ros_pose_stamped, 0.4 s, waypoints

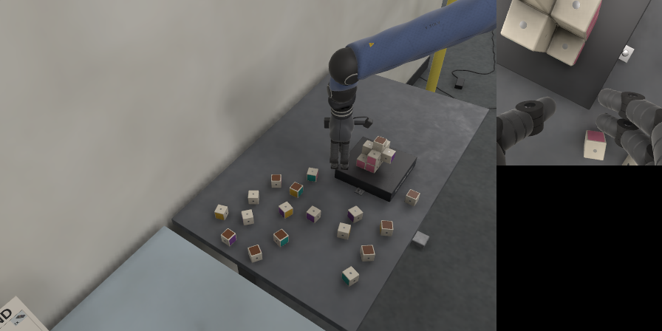R 810 -230 85, -1 -8 -100, -59 81 -6, 45, tips 0 -37 177, 15 30 177, -15 31 178. Base. Camera 199 557 1013, 59 -41 -70, -64 -77 -8
pose: {position: {x: 0.8101, y: -0.2304, z: 0.0848}, orientation: {x: 0.307, y: -0.951, z: 0.038, w: 0.019}}
gripper: {position: 0.0451}
thumb: {thumb_x: 0.0000, thumb_y: -0.0372, thumb_z: 0.1765}
index: {index_x: 0.0152, index_y: 0.0301, index_z: 0.1770}
middle: {middle_x: -0.0152, middle_y: 0.0307, middle_z: 0.1780}
base: {forward: 0.0000, left: 0.0000, turn_left: 0.000}

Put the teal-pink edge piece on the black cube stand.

pose: {position: {x: 0.8618, y: -0.1593, z: 0.0754}, orientation: {x: 0.268, y: -0.958, z: 0.102, w: -0.026}}
gripper: {position: 0.0399}
thumb: {thumb_x: 0.0000, thumb_y: -0.0322, thumb_z: 0.1765}
index: {index_x: 0.0152, index_y: 0.0306, index_z: 0.1776}
middle: {middle_x: -0.0152, middle_y: 0.0309, middle_z: 0.1779}
base: {forward: 0.0001, left: 0.0001, turn_left: 0.000}
